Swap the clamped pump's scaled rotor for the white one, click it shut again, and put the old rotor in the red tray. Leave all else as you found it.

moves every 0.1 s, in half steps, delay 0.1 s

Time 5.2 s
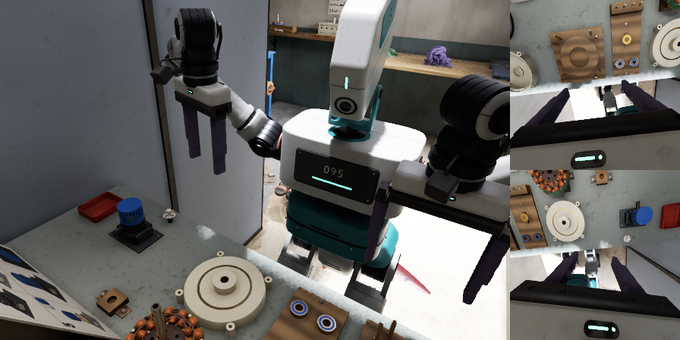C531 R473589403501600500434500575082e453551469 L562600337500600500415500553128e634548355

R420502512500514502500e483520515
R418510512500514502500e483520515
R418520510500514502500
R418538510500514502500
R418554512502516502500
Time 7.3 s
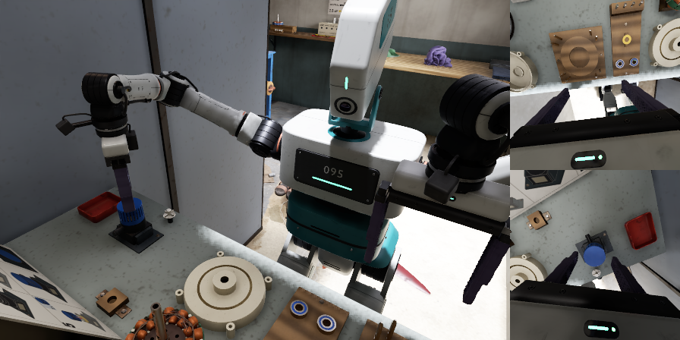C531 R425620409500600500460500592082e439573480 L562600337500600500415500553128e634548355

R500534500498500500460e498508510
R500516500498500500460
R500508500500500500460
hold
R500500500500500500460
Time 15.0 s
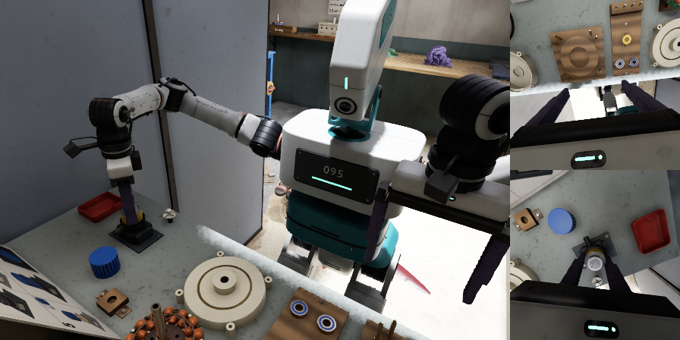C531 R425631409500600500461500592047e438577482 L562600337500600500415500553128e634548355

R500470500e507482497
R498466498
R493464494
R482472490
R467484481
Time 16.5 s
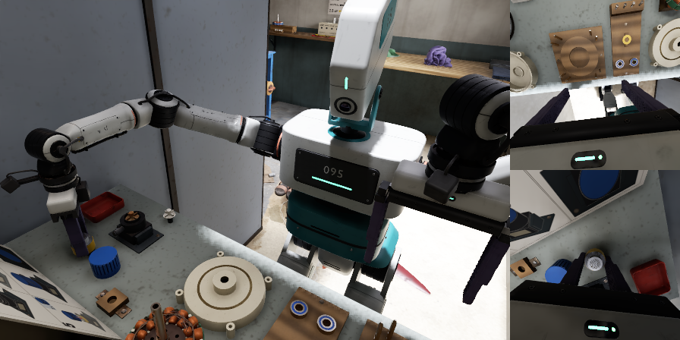C531 R398643394500600500461500592047e437579459 L562600337500600500415500553128e634548355

R500510500
R500506500
R500502500
hold
hold
hold
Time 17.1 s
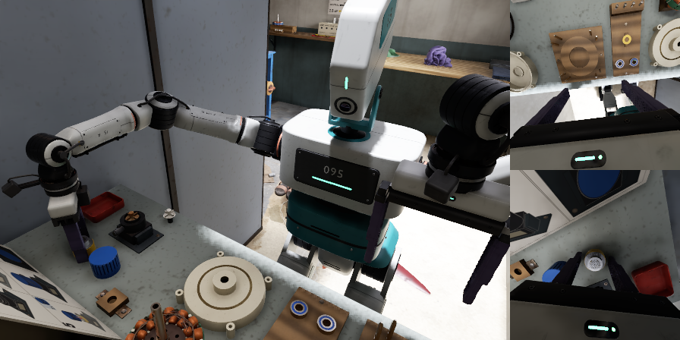C531 R398645394500600500461500592065e436580459 L562600337500600500415500553128e634548355

hold
R500486500
R500470500500500500475
R504444501
R509426504
R524424513
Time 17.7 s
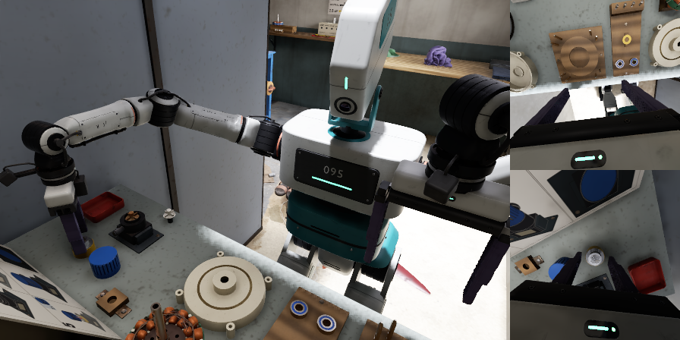C531 R399637394500600500461500592065e437578458 L562600337500600500415500553128e634548355

R544436525
R563460540
R578482549
R580496549
R575500544
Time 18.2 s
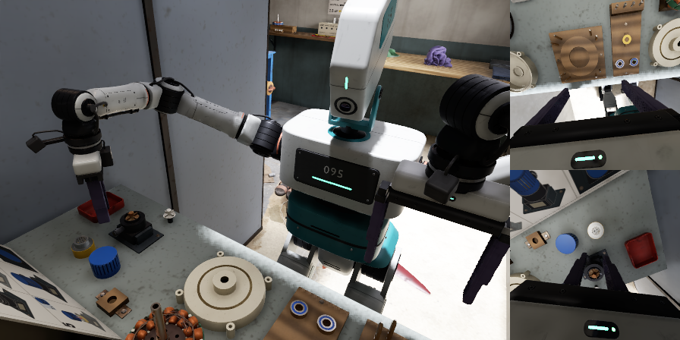C531 R414625403499600500461500592040e438574471 L562600337500600500415500553128e634548355

R555500532500500498500
R535500519
R516502510
hold
hold
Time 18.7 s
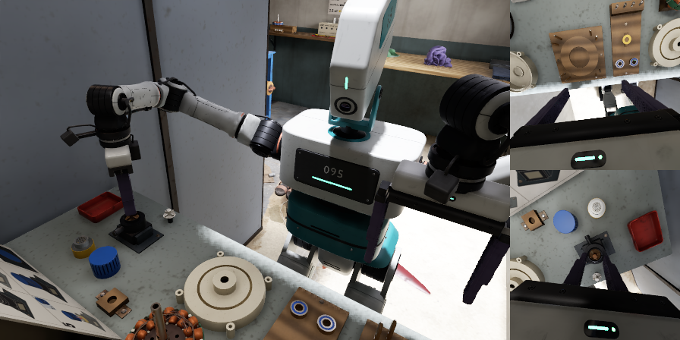C531 R425625409500600500461500592040e438576481 L562600337500600500415500553128e634548355

hold
R500512498
R500522498
R500524500
R500520502500500500460e500500502
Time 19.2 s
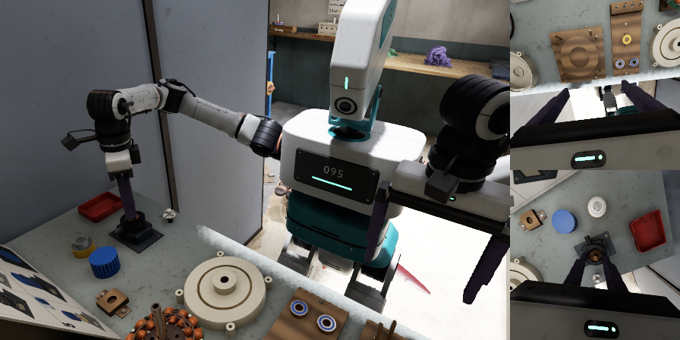C531 R425628409500600500461500592040e437577481 L562600337500600500415500553128e634548355

R500512500
R500506498
hold
hold
hold
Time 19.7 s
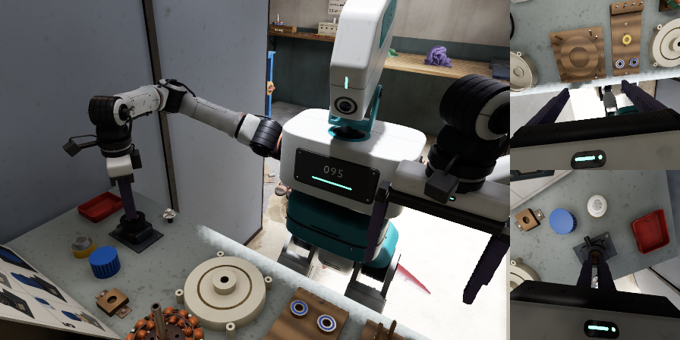C531 R425630409500600500461500592011e437578481 L562600337500600500415500553128e634548355

hold
hold
R500496500
R500490500
R500478500
R500470502
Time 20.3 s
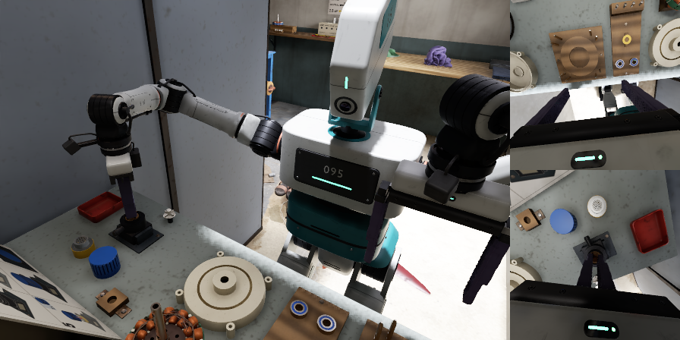C531 R425629409500600500461500592011e437577481 L562600337500600500415500553128e634548355

R498460502
R493458505
R481466514
R466480528
R446492542
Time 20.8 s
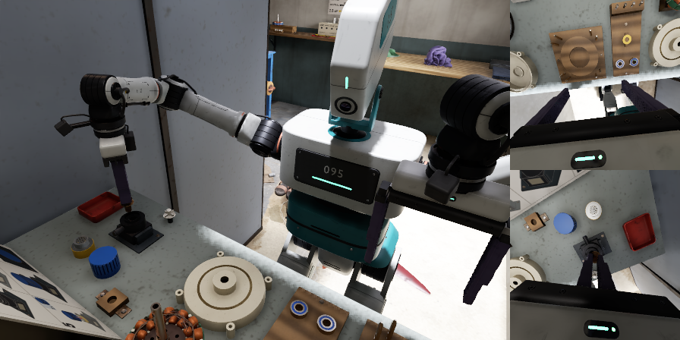C531 R422619411500600500460500592011e438575480 L563600337500600500415500553128e634548355

R432500551e499512524
R425510556
R425522556
R430540551
R440550545
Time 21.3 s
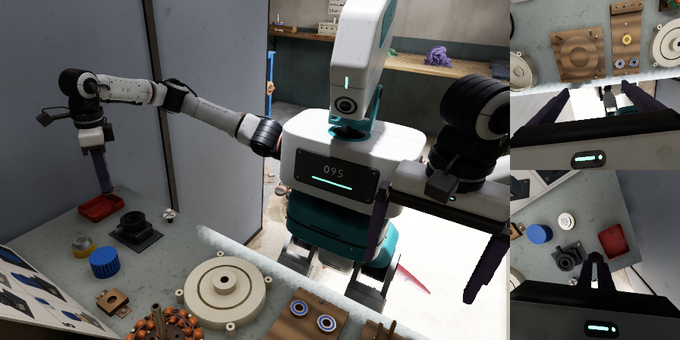C531 R404622425501600499461501592011e438580487 L562600337500600500415500553128e634548355

R457542532
R474528519
R490514510
hold
hold
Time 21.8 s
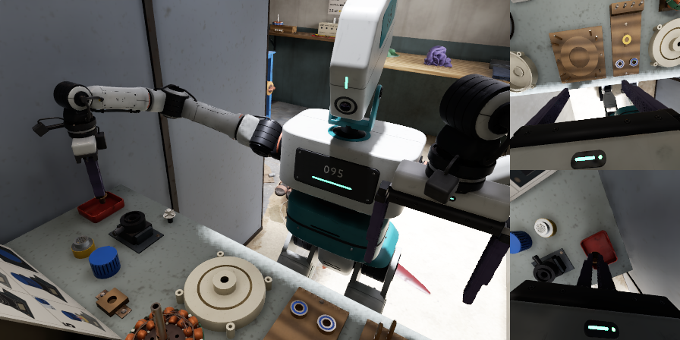C531 R395630432500600500461500592011e437585490 L562600337500600500415500553128e634548355

R500498498
R500500498
R500508500
R500518500
R500526500
R500530500
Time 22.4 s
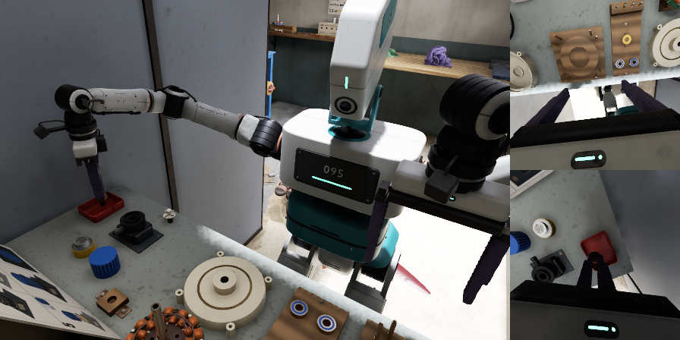C531 R395633432500600500460500592011e437586491 L562600337500600500415500553128e634548355

R500524500
R500514500500498500526
R500508500
R500504500500500500500
R500502500
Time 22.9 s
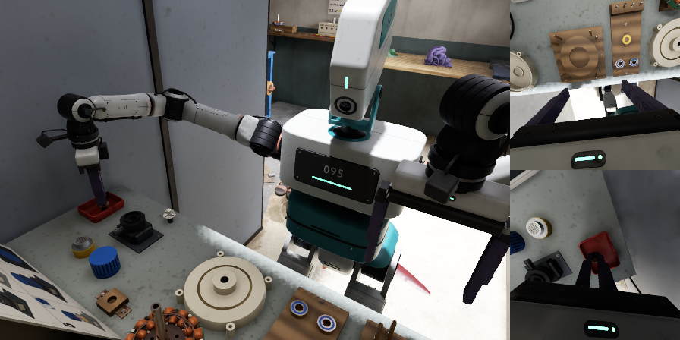C531 R395637432500600500460500592026e437588492 L562600337500600500415500553128e634548355

hold
hold
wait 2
R500486500500500500503
R502472500
R513458497e505480497
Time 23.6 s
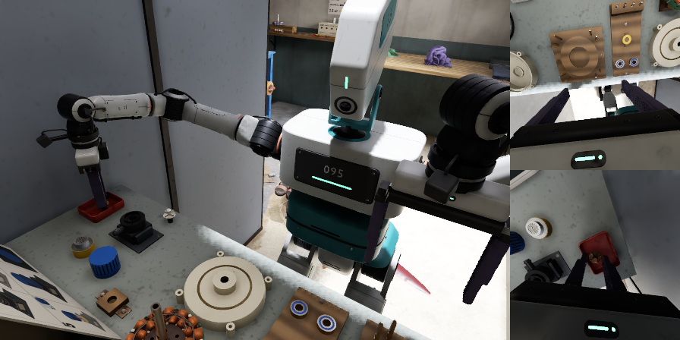C531 R395636432500600500460500592037e437588492 L562600337500600500415500553128e634548355

R528456494
R555468491
R578488488
R593498485
R602500482
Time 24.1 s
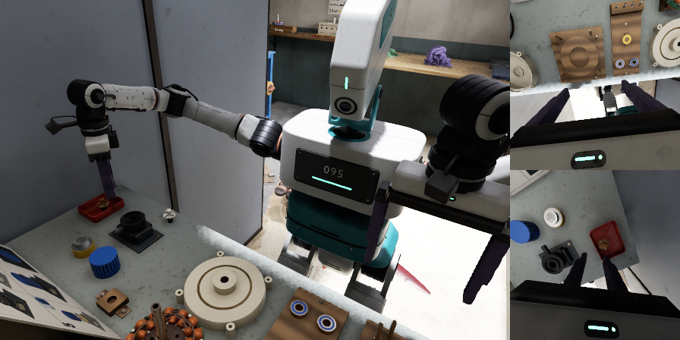C531 R407628430499600500460500592040e438586493 L562600337500600500415500553128e634548355

R606500481
R604502483e504490503
R599508484
R589514484
R566522487
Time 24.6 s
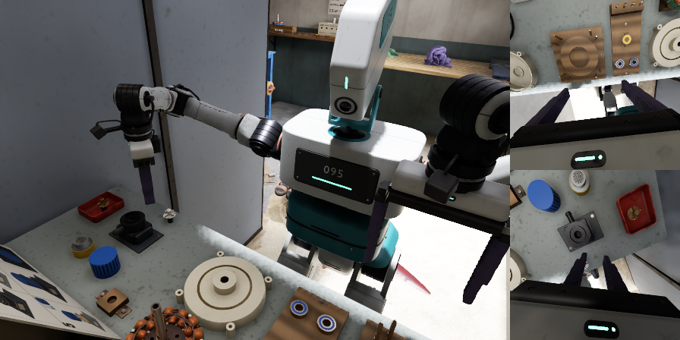C531 R434628425499600500460499592040e439586495 L562600337500600500415500553128e634548355

R540524492
R519516498
R506506499
hold
hold
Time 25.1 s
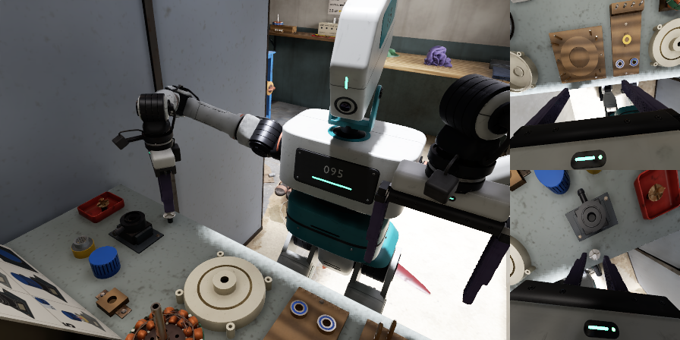C531 R444633423500600500460500592040e438586495 L562600337500600500415500553128e634548355

R500510500
R500522498
R500524498
R500520500500500500460
R500512500
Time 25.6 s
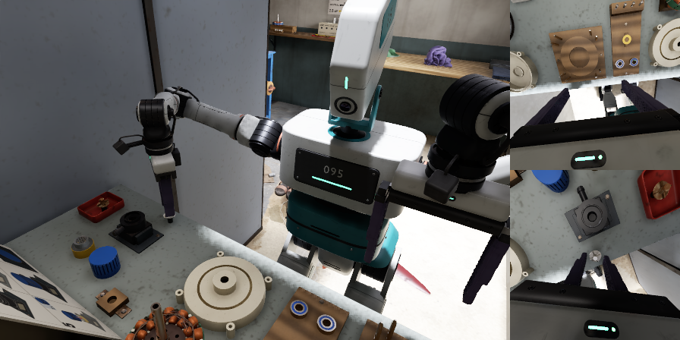C531 R444636422500600500460500592040e438587495 L562600337500600500415500553128e634548355

R500506500
hold
hold
hold
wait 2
R500494500
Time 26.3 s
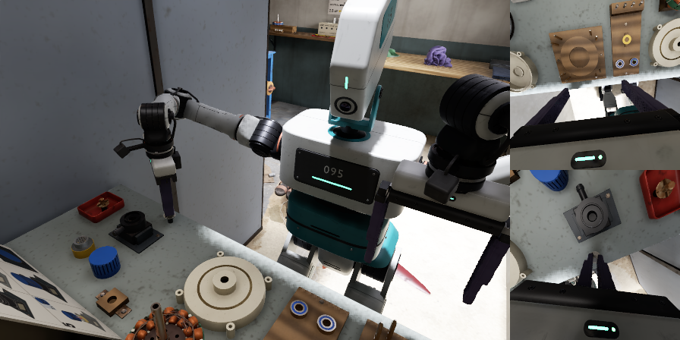C531 R444638422500600500460500592011e438588495 L562600337500600500415500553128e634548355

R498484500
R496468497
R491454492
R477440483e504460478
R463432472
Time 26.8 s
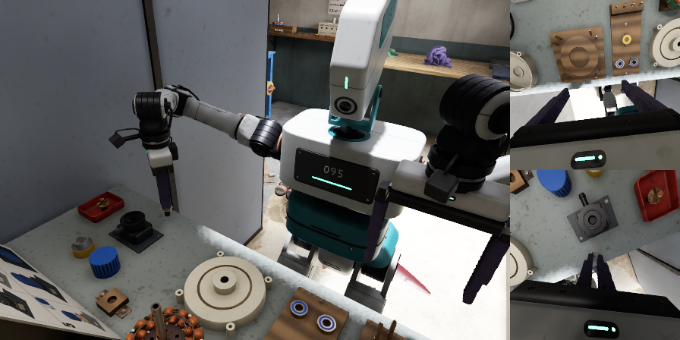C531 R442630421500600500460500592011e438585494 L562600337500600500415500553128e634548355

R448438463
R442454455
R443476458
R454496466
R468510477
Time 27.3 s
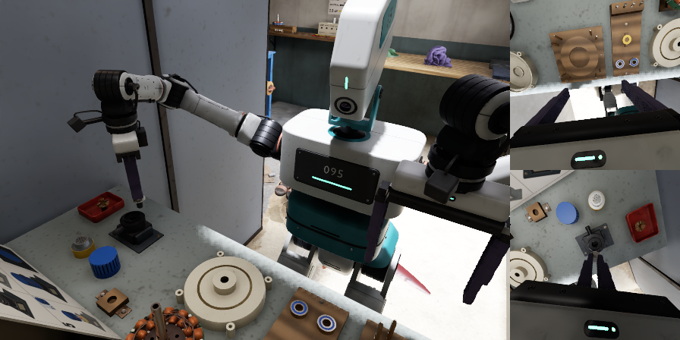C531 R428618411501600501460500592011e439574482 L562600337500600500415500553128e634548355

R482514486
R493510494
hold
hold
R500500500
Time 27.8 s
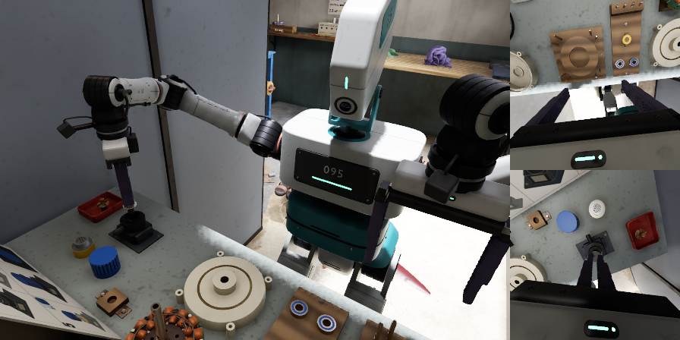C531 R425620409500600500460500592011e438574479 L562600337500600500415500553128e634548355

hold
R500508500
R500516500
R500524500e499504506
R500530500e498506508
R500532500e496510507
R500530500
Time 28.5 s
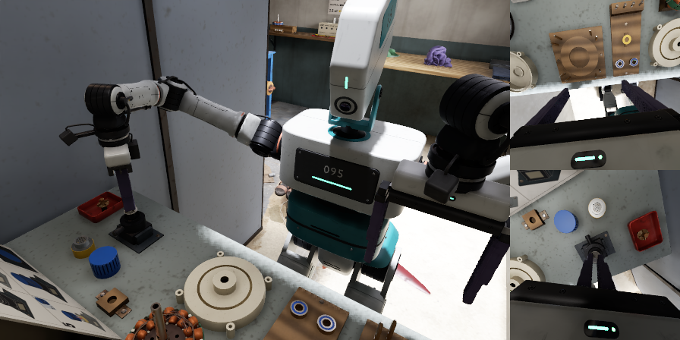C531 R425625409500600500460500592011e438576480 L562600337500600500415500553128e634548355

R500522500
R500514500
hold
hold
hold
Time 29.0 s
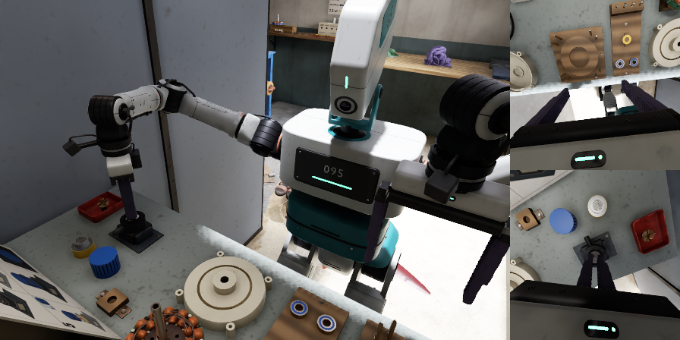C531 R425630409500600500460500592011e437578481 L562600337500600500415500553128e634548355

hold
R500502500500500500526
hold
hold
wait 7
R500492500500500500531
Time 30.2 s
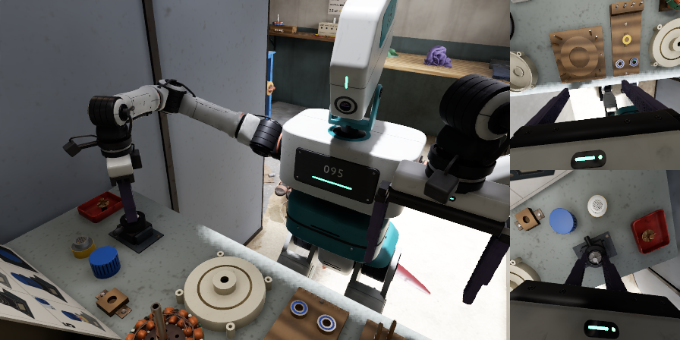C531 R425630409500600500460500592037e437578481 L562600337500600500415500553128e634548355

R498478500
R489470494
R473472482
R451484469
R427498458
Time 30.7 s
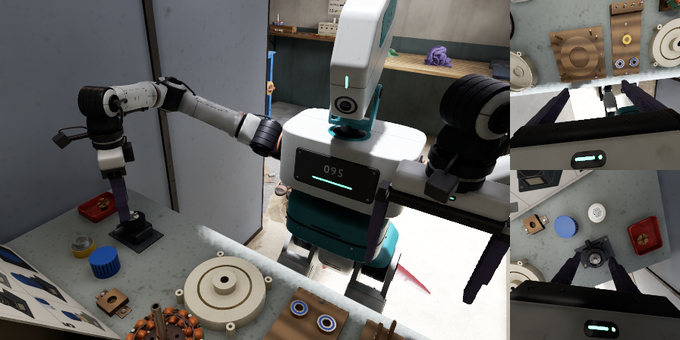C531 R421624406500600500460500592068e438575478 L562600337500600500415500553128e634548355

R416518452e504492431
R416540452e503502427
R429548459
R451542471
R475526485
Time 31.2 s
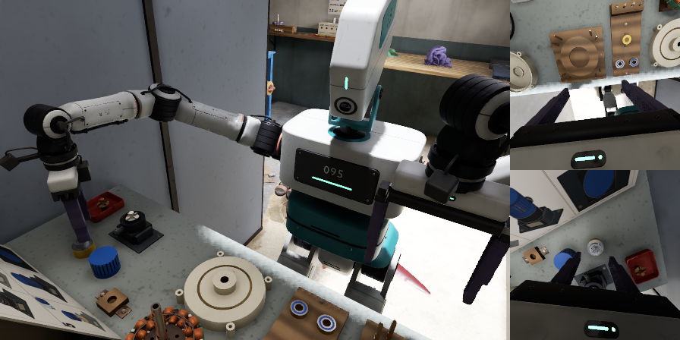C531 R401632395501600501460500592068e438575460 L562600337500600500415500553128e634548355

R489510494
hold
hold
hold
R500510500
R500524498
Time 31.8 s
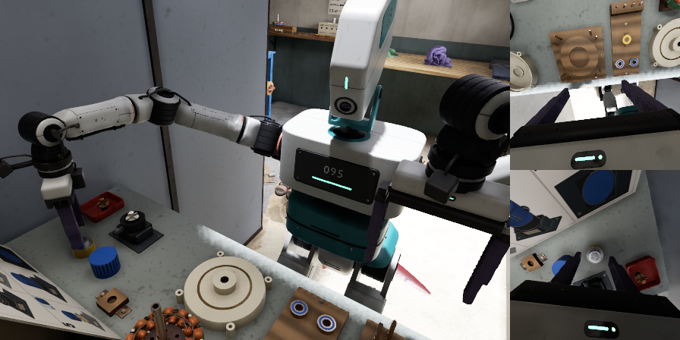C531 R398634394500600500460500592068e438577457 L562600337500600500415500553128e634548355

R500538498
R500544500
R500538500
R500524500500500500460
R500512500500500500460
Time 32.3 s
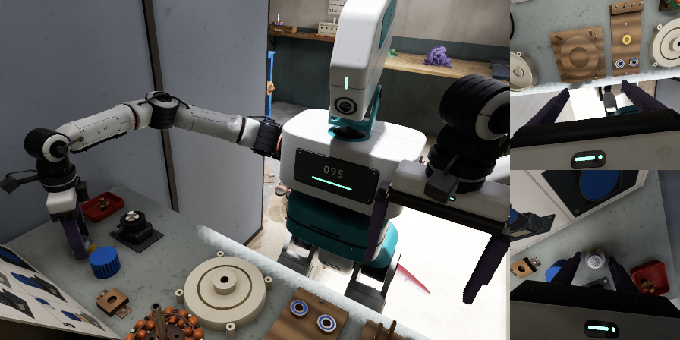C531 R398643394500600500460500592068e436580459 L562600337500600500415500553128e634548355

R500506500500500500460
R500502500500500500460
R500500500500500500460
R500500500500500500490
R500500500500500500490
R500500500500500500490
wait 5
R500492500
R502482500
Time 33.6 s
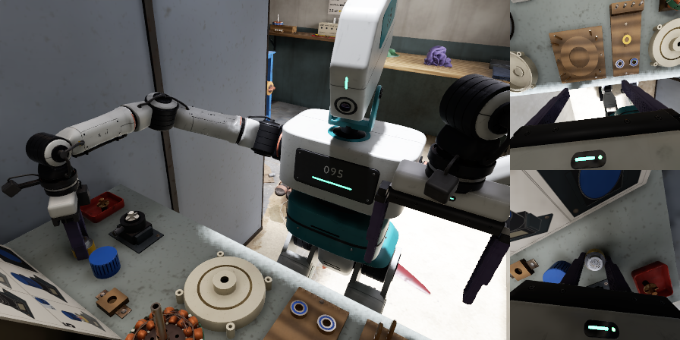C531 R398645394500600500460500592047e436581459 L562600337500600500415500553128e634548355

R511464506
R522450513
R540436525
R557430532e507470546
R567440540e507476557
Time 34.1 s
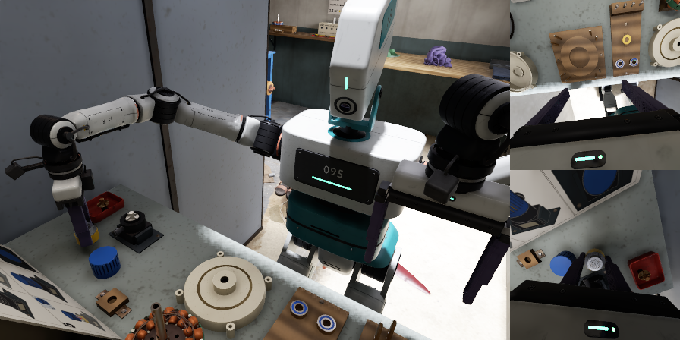C531 R403634396499600500460500592047e437577463 L562600337500600500415500553128e634548355

R575456544e504490560
R569478541e501502553
R560492535e501506543
R542500525
R525500517
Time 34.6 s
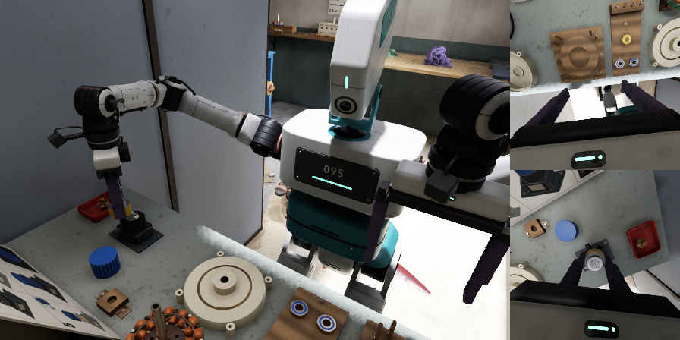C531 R421624407499600500460500592047e438575478 L562600337500600500415500553128e634548355

R512500509
hold
hold
hold
R500506498
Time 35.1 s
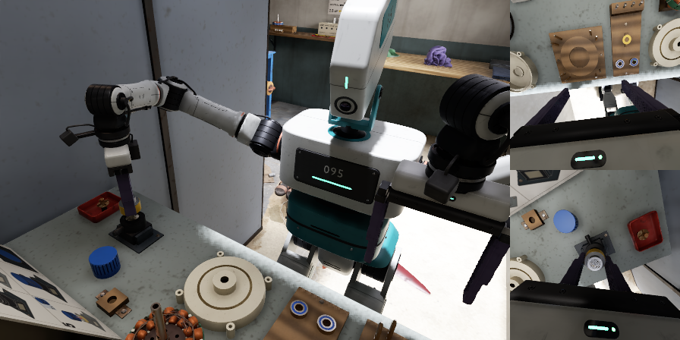C531 R425624409500600500460500592047e438575480 L562600337500600500415500553128e634548355

R500514498
R500526500
R498532502
R498532500
R500528500
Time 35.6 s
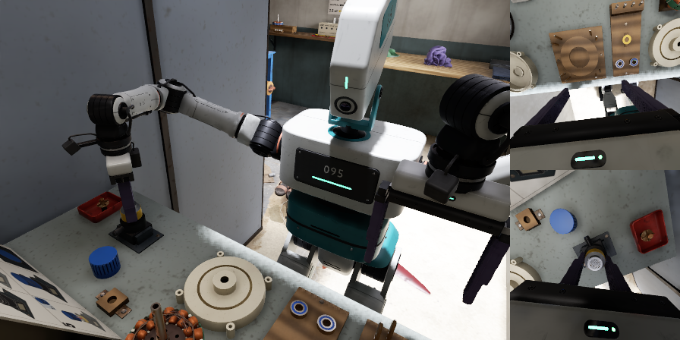C531 R425630409500600500460500592047e437577481 L562600337500600500415500553128e634548355

R502522500498500500500
R500524498
hold
R500522498
R500514498
R502504498
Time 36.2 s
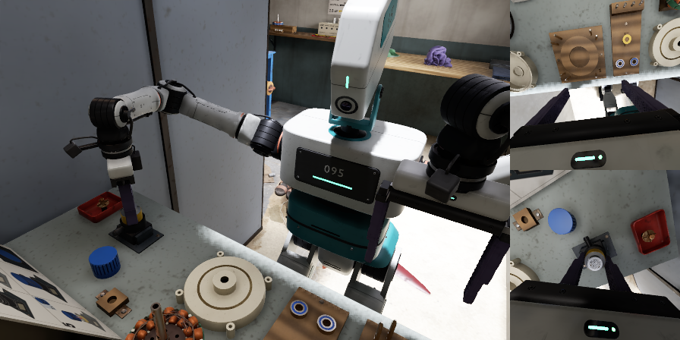C531 R425631409500600500460500592047e437579481 L563600337500600500415500553128e634548355

R502498498
R502494498
hold
hold
R500494498500500500518
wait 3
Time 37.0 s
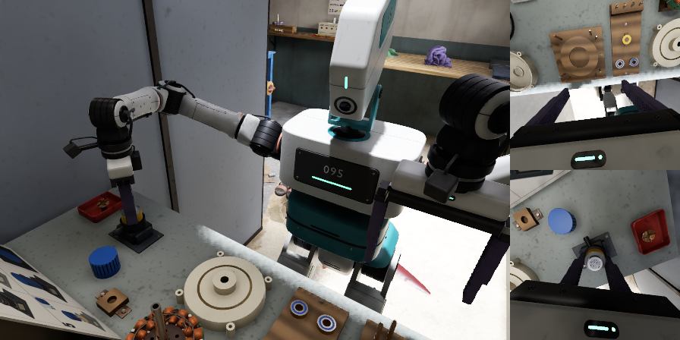C531 R425631409500600500460500592047e437579481 L562600337500600500415500553128e634548355

hold
hold
R500494500
R502482500
R500464500500500500511e507482495
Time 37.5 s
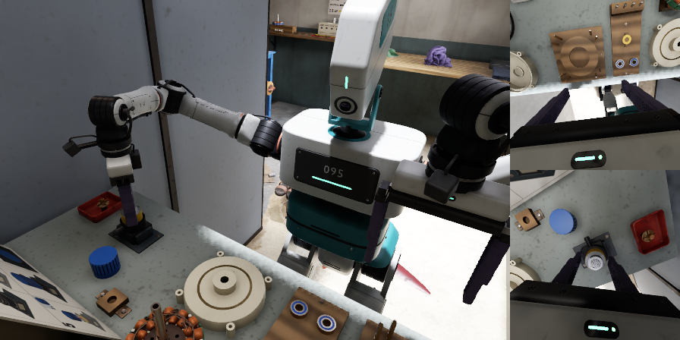C531 R425630409500600500460500592065e437578481 L562600337500600500415500553128e634548355

R498446498e510472490
R497444485
R493460464
R486490442
R480522420
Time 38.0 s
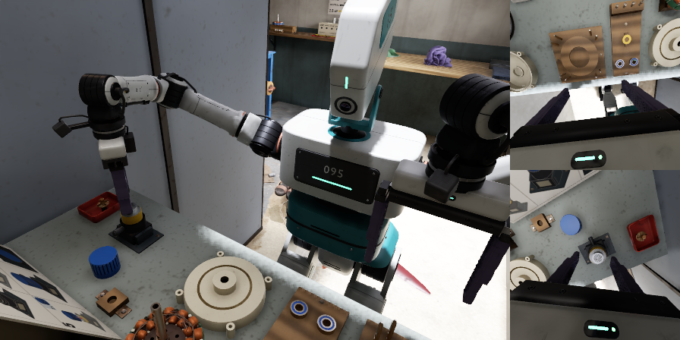C531 R424618405500600500460500592076e439572475 L562600337500600500415500553128e634548355

R477548412
R479564414
R482562429e505512438
R487546452
R493524474
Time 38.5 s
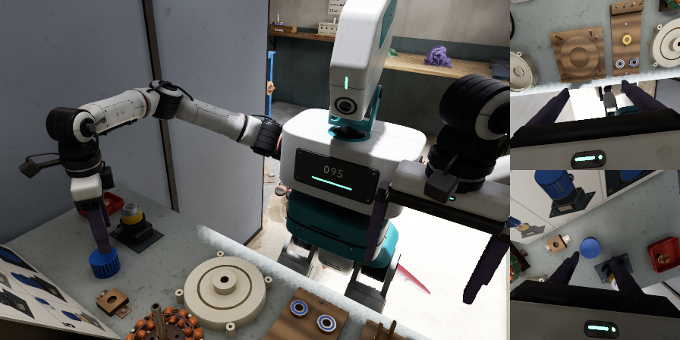C531 R418629384500600501460499592076e440572454 L562600337500600500415500553128e634548355

R498510491
hold
hold
R498500500
hold
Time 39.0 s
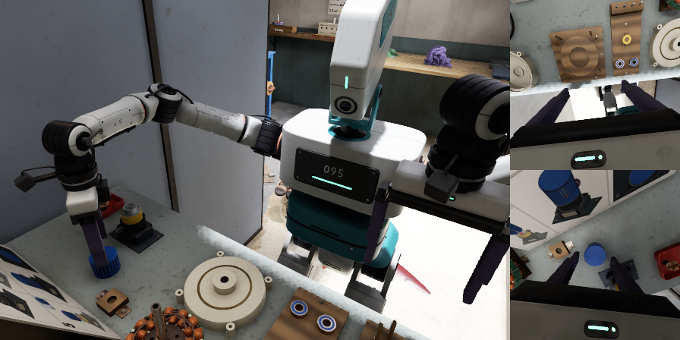C531 R418633381500600500460500592076e440573452 L562600337500600500415500553128e634548355

hold
R500510500
R500522500
R500538500
R500546500
R500538500
